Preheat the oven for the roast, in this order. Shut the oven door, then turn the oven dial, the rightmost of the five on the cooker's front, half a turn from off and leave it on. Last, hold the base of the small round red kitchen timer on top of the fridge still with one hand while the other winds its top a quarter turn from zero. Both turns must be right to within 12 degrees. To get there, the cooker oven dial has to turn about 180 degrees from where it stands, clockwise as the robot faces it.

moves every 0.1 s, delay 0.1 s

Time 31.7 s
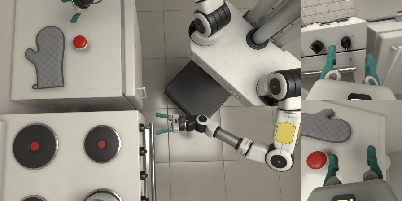C583 R412707373427568498469470590072e519634387 L505734256400502502503538592071e621700223

R497506506498518489500 L497494541509513493500
R499507502497518488500 L495495540510514492500
R500506498497517488500 L494495539511515492500
R502507494496516488500 L492495537511514493500
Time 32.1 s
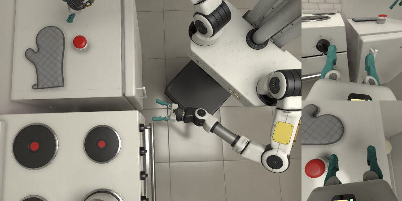C583 R410710375440579511487477596072e513637384 L504733272403511520522525594071e616697222

R504506490495516487500 L490495538510514493500
R506506486494515487500 L486496542508512494500
R507506482494514486500 L483497546507510495500
R509505477493513486500 L479497549506508496500
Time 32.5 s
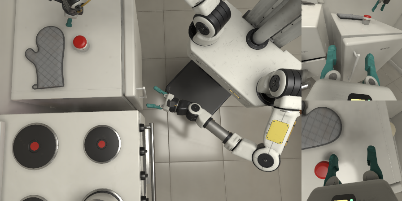C583 R412713370459590516506485599072e506642379 L498731290410516540541509591071e603697224

R510504473492513485500 L477497551505507496500
R512502468492512484500 L475498550504506497500
R514501465491510484500 L474498545503504498500e456499525
R515499462491508485500 L474500537503503498500e462499525
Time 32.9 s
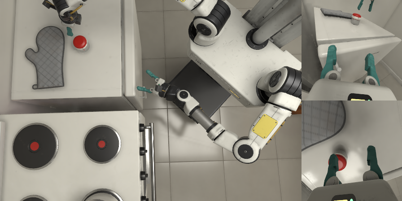C583 R415715360478597512518492598072e501645375 L489731307414517547548502587071e590697229

R515498462491507485500 L474501529
R513498468493505487500 L478501519
R510498477495503491500 L485501511
R506498487497502495500 L492500505
